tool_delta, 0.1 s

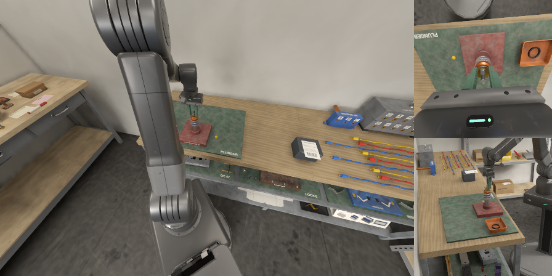R -77 507 593, 0 100 0, -98 0 21, 26. Base. Camera 708, 0 77 63, 100 0 0

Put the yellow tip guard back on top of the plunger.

R500500494500500500506 B500500500
